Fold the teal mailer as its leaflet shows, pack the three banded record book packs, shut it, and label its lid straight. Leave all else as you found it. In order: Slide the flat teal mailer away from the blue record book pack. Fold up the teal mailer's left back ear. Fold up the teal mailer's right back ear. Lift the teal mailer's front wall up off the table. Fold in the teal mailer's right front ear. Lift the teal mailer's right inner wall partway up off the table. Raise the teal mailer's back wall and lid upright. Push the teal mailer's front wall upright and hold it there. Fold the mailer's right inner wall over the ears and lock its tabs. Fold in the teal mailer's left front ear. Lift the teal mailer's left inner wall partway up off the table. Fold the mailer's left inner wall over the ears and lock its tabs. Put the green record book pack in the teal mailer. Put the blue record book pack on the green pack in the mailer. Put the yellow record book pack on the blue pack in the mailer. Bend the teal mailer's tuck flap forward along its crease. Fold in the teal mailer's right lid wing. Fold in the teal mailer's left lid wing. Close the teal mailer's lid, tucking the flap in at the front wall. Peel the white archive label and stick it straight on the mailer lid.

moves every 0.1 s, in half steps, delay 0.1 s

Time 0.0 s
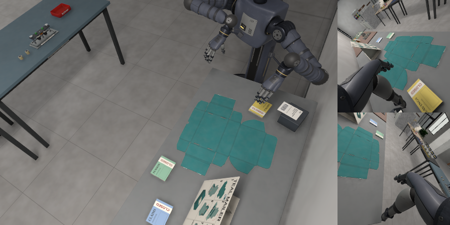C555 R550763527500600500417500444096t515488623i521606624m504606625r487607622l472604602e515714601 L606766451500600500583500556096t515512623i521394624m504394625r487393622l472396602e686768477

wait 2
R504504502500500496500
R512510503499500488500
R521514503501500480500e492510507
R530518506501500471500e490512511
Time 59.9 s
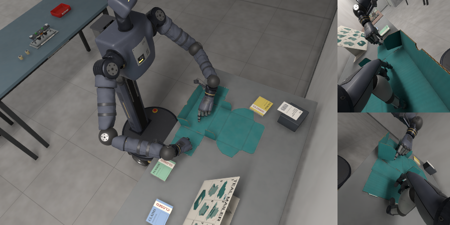C555 R492810397509599510565486575025t516521606i515578615m506544573r490541565l478539559e400756392 L524811455500600499548501588071t515513622i515397624m506456575r490460567l479461559e519766551

Rt502518495i504479489m500500497r500500497l501501497
Rt500495501i500502498m500500501r500499501l501500501
Rt499488503i498511502r500500502l500500502
Rr500500502
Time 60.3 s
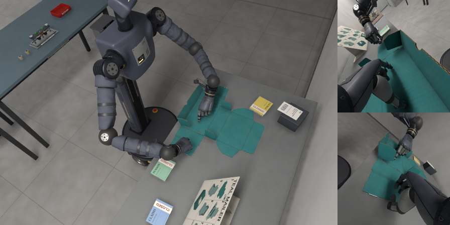C555 R492810397509599510565486575014t517527605i517568606m506543572r490540565l479539559e400756392 L524811455500600499548501588071t515513622i515397624m506456575r490460567l479461559e519766551

Rm500500501l500500501 Li501512503
Rt500498500
Ri500501500
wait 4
R504516502
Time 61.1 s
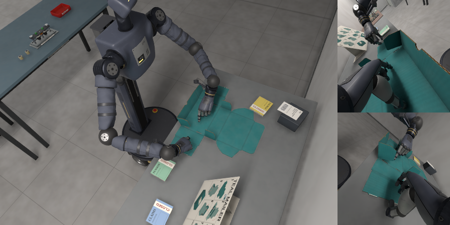C555 R492810397509599510565486575027t516518607i516576608m506543574r490540566l479539560e400756392 L524811455500600499548501588071t515513622i515397624m506456575r490460567l479461559e519766551

R505530503
R506524505
R507510508
R508504511
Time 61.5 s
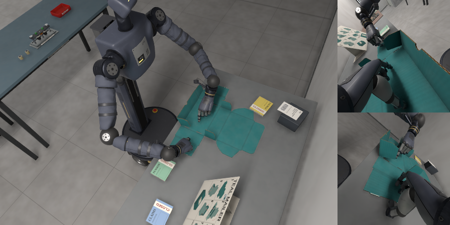C555 R492814398509599510565486575027t516517607i516576608m506543574r490540566l479539560e401758393 L524811455500600499548501588071t515513622i515397625m506456575r490460567l479461559e519766551

R508504511
R508504511
R507502508503500499500t500502499
R507492508506500496500
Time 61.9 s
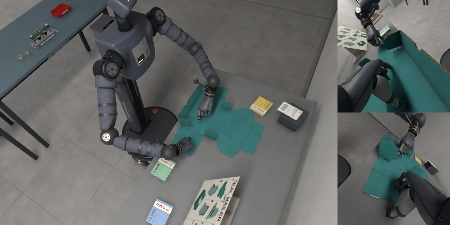C555 R493814399509599510565487575029t516516607i516576608m506543574r490540566l479539560e401758394 L524811455500600499548501588071t515513622i515397625m506456575r490460567l479461559e519766551

R507480508510500494500t501503499
R509472509512500490500t501504498
R508470511512500488500
R511470514514500489500t501505497
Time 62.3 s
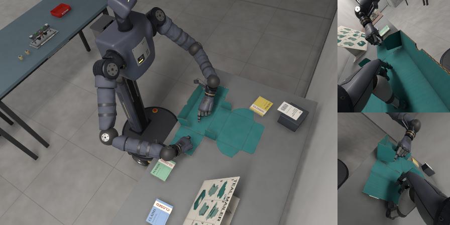C555 R493810399513598515564480574030t516515608i516576608m506543574r490540566l479539560e400758394 L524811455500600499548501588071t515513622i515398625m506456575r490460567l479461559e519766552

R512472517513500491500t501505497
R513476520513500491500
R515478520514500489500t500504498 Li502510502
R515480523514498489500
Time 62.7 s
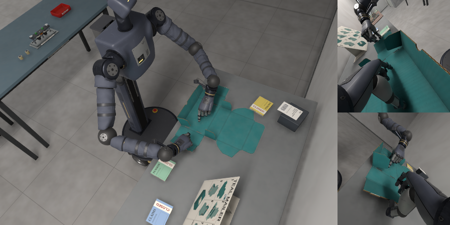C555 R494803401520595523562469572027t516518606i516576608m506543574r490540566l479539560e398758394 L524811455500600498548501588071t515513622i515399625m506456575r490460567l479461559e519766552

R516482521512498490500t500502499
R507480508507500495500
R498482490t500499500
R490504475495500506500t500497501
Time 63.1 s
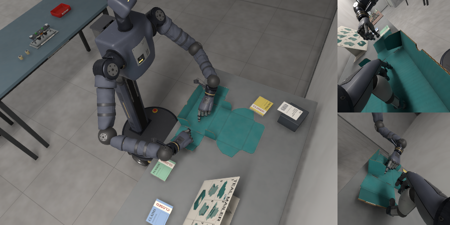C555 R496798404526592530560460570024t516521605i516576608m506543574r490540566l479539560e397759395 L524811455500600498548501588071t515513622i515398625m506456575r490460567l479461559e519766552

R487532472487500514500
R490550475483500516500
R494554481480500517500t500499501e508492493
R498558490480500517500e512494495
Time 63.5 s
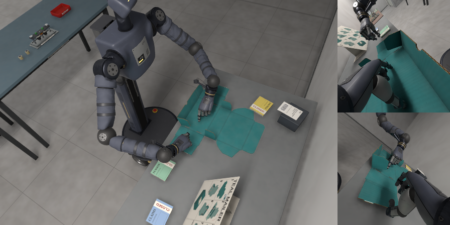C555 R493803399519595523562470572026t516518606i516576608m506543574r490540566l479539560e398758393 L524811455500600499548501588071t515513622i516398625m506456575r490460567l479461559e519766552

R501556494481500515500
R504536497
R503514499496500503500 Lt500495501
hold
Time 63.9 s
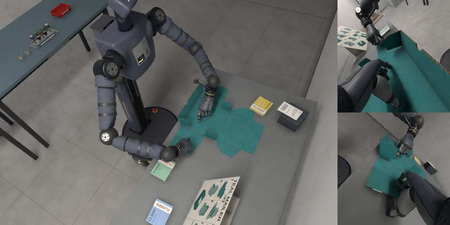C555 R492813397510599511564486575027t516518607i516576608m506543574r490540566l479539560e400757393 L524811455500600499548501588071t515513622i516398625m506456575r490460567l479461559e519766551

hold
hold
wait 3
R511502510
R519504520
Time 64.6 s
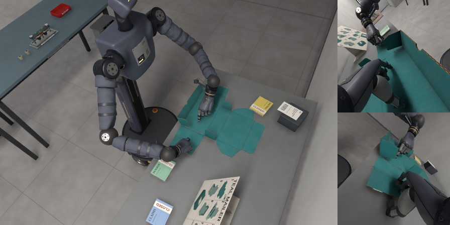C555 R492814397509599510564486575027t516518607i516576608m506543574r490540566l479539560e400757393 L524811455500600499548501588071t515513622i516398625m506456575r490460567l479461559e519766551

R523500527
R522494524
R516484517
R510474512502500501500
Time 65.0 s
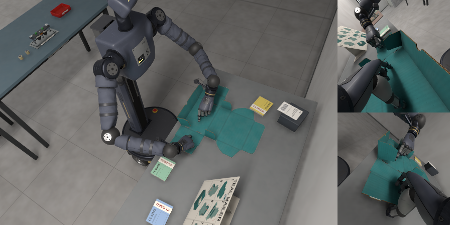C555 R495813402509599510564486575027t516518607i516576608m506543574r490540566l479539560e402759394 L524811455500600499548501588071t515513622i516398625m506456575r490460567l479461559e519766551

R507470508503500499500
R509464509504500497500 L499526506
R515444519506500496500
R524424534508500493500t499500499 Li501511503
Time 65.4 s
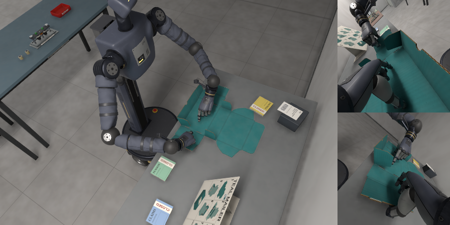C555 R497806405510599512564484575027t516518607i516576608m506543574r490540566l479539560e402757393 L524811455500600499548501588070t515513622i516398625m506456575r490460567l479461559e519766551

R533420547508500493500
R541426558510500494500
R546438569510500494500
R550452576507500495500 Lt501495501i501510502
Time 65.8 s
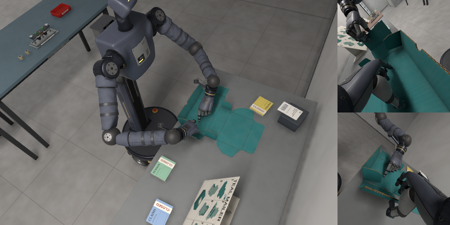C555 R503790415515597518563476574027t516518606i516576608m506543574r490540566l479539560e405756392 L524811455500600499548501588070t515513622i515398625m506456575r490460567l479461559e519766552

R554468582t500499500
R553480579
R534492550t501500500
R512498517
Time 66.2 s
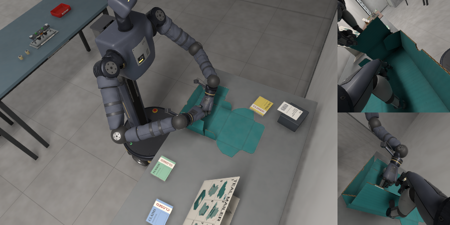C555 R513781432518596521563473573028t515517607i516576608m506543574r490540566l479539560e416758395 L524811455500600499548501588070t515513622i515398625m506456575r490460567l479461559e519766552

R503502499
hold
hold
hold
